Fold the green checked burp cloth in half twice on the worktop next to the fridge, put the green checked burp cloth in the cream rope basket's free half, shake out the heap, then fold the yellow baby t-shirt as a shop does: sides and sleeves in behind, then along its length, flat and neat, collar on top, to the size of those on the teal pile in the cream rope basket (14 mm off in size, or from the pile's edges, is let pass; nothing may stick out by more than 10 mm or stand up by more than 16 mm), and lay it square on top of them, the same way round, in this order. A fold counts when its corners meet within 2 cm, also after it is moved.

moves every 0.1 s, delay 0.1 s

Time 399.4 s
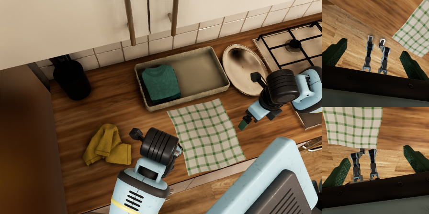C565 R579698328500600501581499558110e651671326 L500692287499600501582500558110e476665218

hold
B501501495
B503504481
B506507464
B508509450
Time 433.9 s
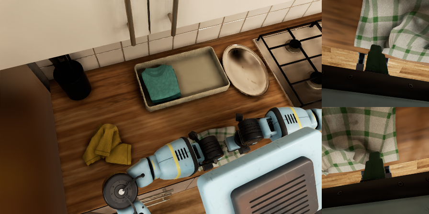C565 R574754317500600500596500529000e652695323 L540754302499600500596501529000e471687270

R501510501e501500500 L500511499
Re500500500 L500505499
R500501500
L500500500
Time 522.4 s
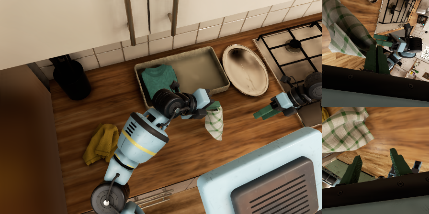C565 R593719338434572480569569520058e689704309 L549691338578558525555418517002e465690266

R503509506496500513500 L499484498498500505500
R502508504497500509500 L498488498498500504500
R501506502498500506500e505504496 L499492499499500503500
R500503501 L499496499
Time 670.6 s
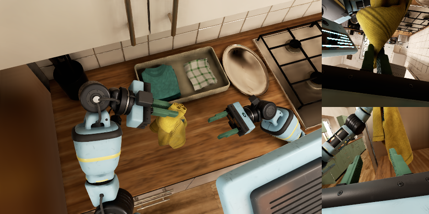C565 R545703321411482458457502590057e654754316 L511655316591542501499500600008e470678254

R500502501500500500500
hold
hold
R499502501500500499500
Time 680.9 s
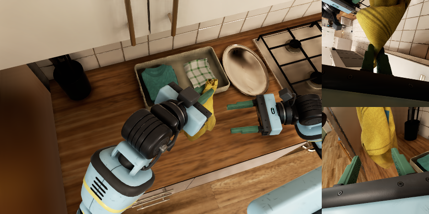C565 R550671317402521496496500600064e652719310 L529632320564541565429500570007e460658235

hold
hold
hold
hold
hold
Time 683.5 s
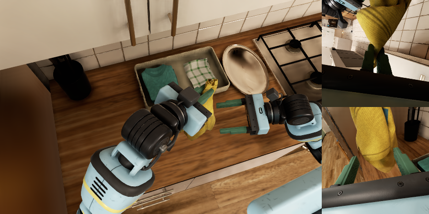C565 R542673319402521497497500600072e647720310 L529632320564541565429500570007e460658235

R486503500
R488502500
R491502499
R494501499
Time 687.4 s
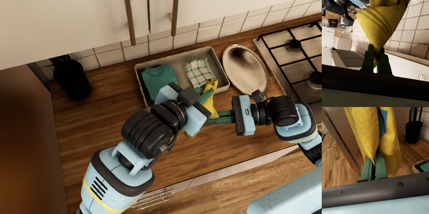C565 R534675318402521497497500600004e641719309 L529632320564541565429500570007e460658235

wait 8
R502497500500500497500 L496501499500500499500
R505495501500499493500 L492503498501502499500
R508491502501499490500 L488506498502504498500
R510489503501499488500 L486508497502505497500
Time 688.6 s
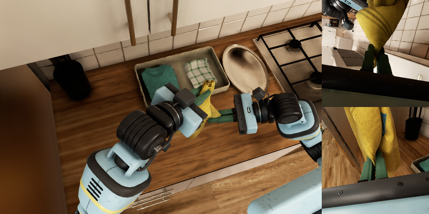C565 R535673319404527496496500600004e641716311 L527633320566540564430500572007e459660234

R510488503501499486500 L486510497502505497500
R510487503501498486500 L487511497502505497500
R510485502501498486500 L488513496502505497500
R509484502501499486500 L489513496502506497500
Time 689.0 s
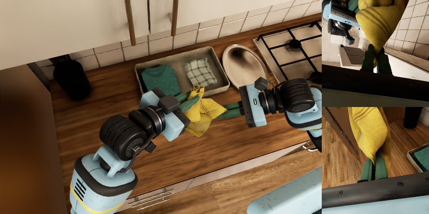C565 R540668320411546495494499600004e640702315 L521638319573535559436501577007e456667231

R508484502501499486500 L490514496502506497500
R508483502501498486500 L491516496502505497500
R508482502501498487500 L492518496502505497500
R508480501501499487500 L493519496502506497500
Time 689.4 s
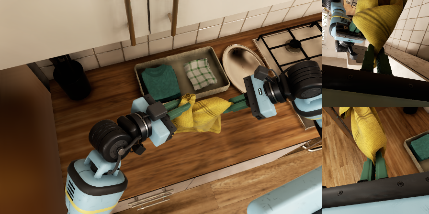C565 R543661321423564494491499600004e637686317 L516644317579529554443501582007e454674229

R508480501501499486500 L494521496502506497500
R507479501501499486500 L493523496502505497500
R506479501501499488500 L494523497502505497500
R506481501501499490500e493465489 L496520497502504498500
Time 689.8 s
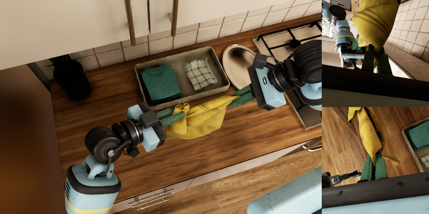C565 R547652321438579494489500599004e632669314 L514654315584524548450501587007e452681225

R505486501500499492500e498470490 L497516498501503499500
R504489501501500495500e498478493 L498511499501503499532
R503495502500500498500e501489497 L497510500
R501496501e505493498 L497505499
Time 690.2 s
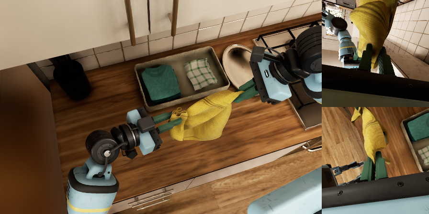C565 R548647321447585494489500599004e629656310 L513661315587521544455500589021e452687224

L499502499
L499503499500500500511
R501502501 L494502498500500499500
L488500495501500498520
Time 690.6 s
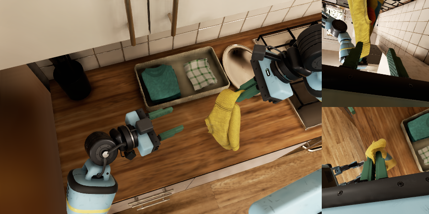C565 R548646321447585494488500599004e630654309 L511662314587520544455500589050e451687223

R501499500 L482502492502500497500
R501499500 L478503489502500496525
R501499500 L477504487502500495500
R501499500 L478506487503500495512
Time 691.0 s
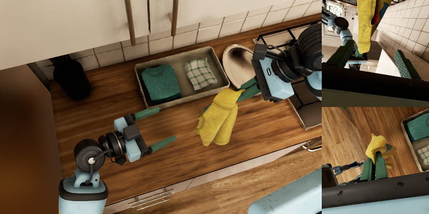C565 R549646322447585494488500599004e630654309 L503662310588515545455500589090e450689217

R501499500 L480509488502499495500
R501498500 L481510488502498496505
L484511488502498497500
R501499500 L487510488502499497500
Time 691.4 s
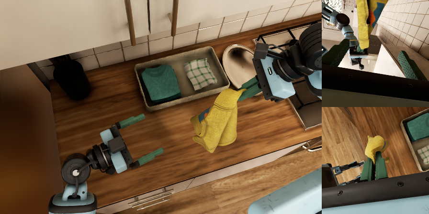C565 R549645322447585494488500599004e631654309 L495666305588508547453500588102e449692208

L491509491501499498500
L494507494
L497503497500500499500
L499501500500500499503
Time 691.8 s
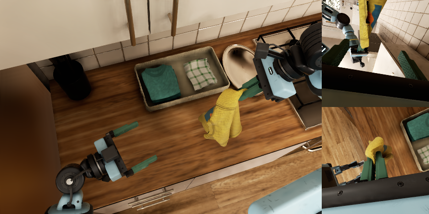C565 R550645322447585494488500599004e631654309 L490670301587504549451500587102e448692201

hold
hold
hold
hold
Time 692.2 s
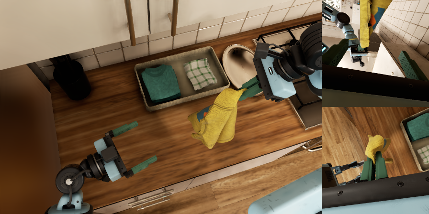C565 R549645322447585494488500599004e631654309 L490670301587504549451500587105e448692201

hold
hold
hold
hold
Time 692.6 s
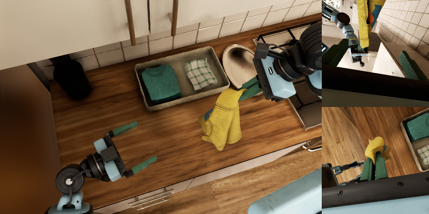C565 R549645322447585494488500599004e631654309 L490670301587504549451500587105e448692201

hold
hold
hold
hold
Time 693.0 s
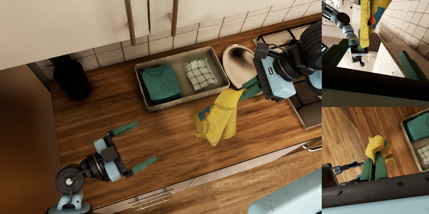C565 R549645322447585494488500599004e631654309 L490670301587504549451500587105e448692201

hold
hold
hold
hold
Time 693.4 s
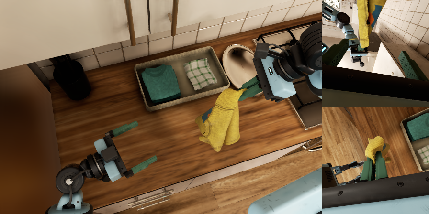C565 R549645322447585494488500599004e631654309 L490670301587504549451500587105e448692201

hold
hold
hold
hold
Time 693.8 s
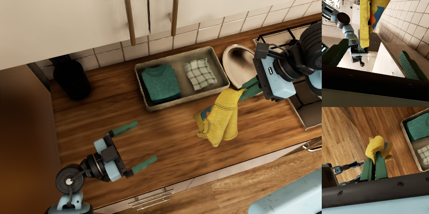C565 R549645322447585494488500599004e631654309 L490670301587504549451500587105e448692201

hold
hold
hold
hold
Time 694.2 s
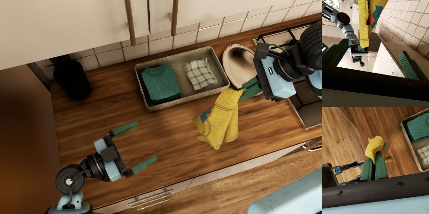C565 R549645322447585494488500599004e631654309 L490670301587504549451500587105e448692201

hold
hold
hold
hold
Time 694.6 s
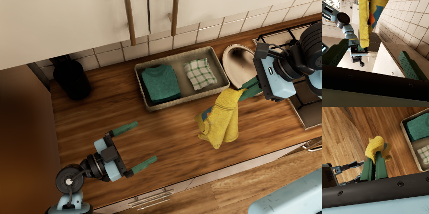C565 R549645322447585494488500599004e631654309 L490670301587504549451500587105e448692201

hold
hold
hold
hold
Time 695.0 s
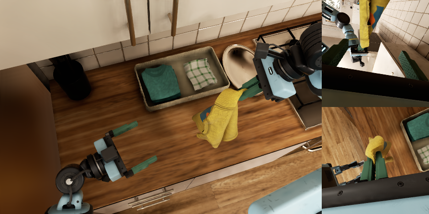C565 R549645322447585494488500599004e631654309 L490670301587504549451500587105e448692201

hold
hold
hold
hold
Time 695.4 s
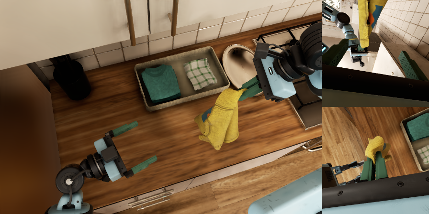C565 R549645322447585494488500599004e631654309 L490670301587504549451500587105e448692201

hold
hold
hold
hold
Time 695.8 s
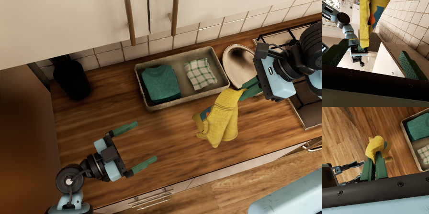C565 R549645322447585494488500599004e631654309 L490670301587504549451500587105e448692201

hold
hold
hold
hold
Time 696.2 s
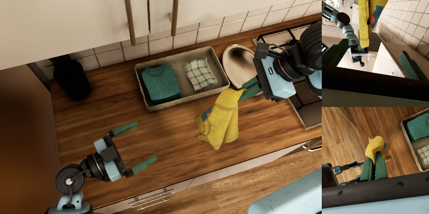C565 R549645322447585494488500599004e631654309 L490670301587504549451500587105e448692201

hold
L505505500498501500495
L511510500496502499492
L517515501495503499493
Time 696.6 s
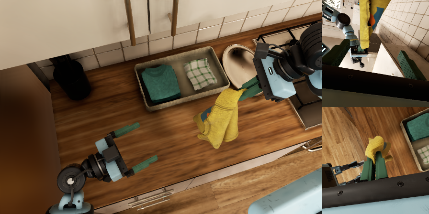C565 R549645322447585494488500599004e631654309 L492671301588504548452502588097e448692201

L520519502494503498492
L522520502492504498492e500503505
L523519501492504498492
L524518501493504498492
